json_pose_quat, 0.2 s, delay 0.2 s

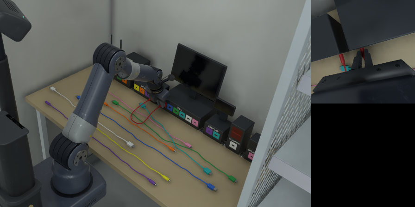R 631 30 845, 38 -1 -93, -1 -100 0, 11. Base. Camera -529 -834 1969, 62 48 -61, 66 -75 8
{"arm": {"position": [0.631, 0.030, 0.845], "rotation": [0.002, 0.981, -0.007, 0.192], "gripper": 0.011}, "base": [0.000, 0.000, 0.000]}

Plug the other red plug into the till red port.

{"arm": {"position": [0.631, 0.031, 0.846], "rotation": [0.001, 0.982, -0.007, 0.191], "gripper": 0.022}}
